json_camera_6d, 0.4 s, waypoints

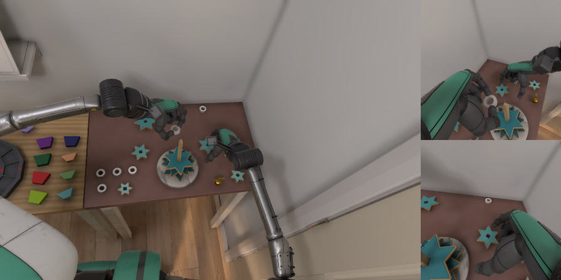R -1 25 881, -54 35 77, 19 -84 51, 55, tips 15 -1 125, 15 94 125, 6 44 74, -10 40 66, -21 39 60. L -95 -24 737, 21 67 71, -54 68 -49, 11, tips 17 -28 107, 18 -63 108, 6 -45 63, -11 -43 56, -22 -42 51. Base. Camera 1667, 15 -49 -86
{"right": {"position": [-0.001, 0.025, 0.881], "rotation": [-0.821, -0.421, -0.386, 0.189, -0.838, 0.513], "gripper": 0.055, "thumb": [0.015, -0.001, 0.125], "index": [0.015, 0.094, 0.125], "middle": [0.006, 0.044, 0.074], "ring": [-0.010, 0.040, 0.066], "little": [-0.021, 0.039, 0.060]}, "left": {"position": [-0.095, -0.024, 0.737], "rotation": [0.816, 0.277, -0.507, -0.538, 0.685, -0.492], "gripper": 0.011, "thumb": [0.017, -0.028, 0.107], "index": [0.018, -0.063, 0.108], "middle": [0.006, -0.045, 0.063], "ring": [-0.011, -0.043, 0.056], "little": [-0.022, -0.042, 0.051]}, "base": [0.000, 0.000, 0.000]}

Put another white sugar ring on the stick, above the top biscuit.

{"right": {"position": [0.034, 0.024, 0.905], "rotation": [-0.641, -0.750, -0.162, 0.614, -0.629, 0.477], "gripper": 0.055, "thumb": [0.015, -0.002, 0.125], "index": [0.015, 0.095, 0.125], "middle": [0.006, 0.044, 0.074], "ring": [-0.010, 0.040, 0.066], "little": [-0.022, 0.039, 0.059]}, "left": {"position": [-0.095, -0.024, 0.737], "rotation": [0.815, 0.270, -0.512, -0.537, 0.683, -0.495], "gripper": 0.000, "thumb": [0.016, -0.031, 0.104], "index": [0.020, -0.053, 0.104], "middle": [0.006, -0.045, 0.063], "ring": [-0.011, -0.043, 0.056], "little": [-0.022, -0.042, 0.051]}, "base": [0.000, 0.000, 0.000]}
